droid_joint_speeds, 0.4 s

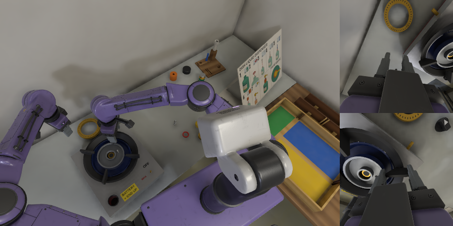R joints 101 -11 77 62 -43 -98 44, 481 143 125, 0 0 -100, 83 -55 0, 57. L joints 130 43 40 84 -33 -89 -6, 565 317 171, 0 0 -100, -84 -54 0, 34. Torso joints 730. Base. Camera 48 157 950, 43 -29 -86, -49 -87 5

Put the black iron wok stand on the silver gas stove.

[0.01, 0.01, -0.02, 0.05, -0.05, 0.04, 0.02, 0.24, 0.00, 0.00, 0.00, 0.00, 0.00, 0.00, 0.00, 0.64, 0.000, 0.000, 0.000, 0.000]
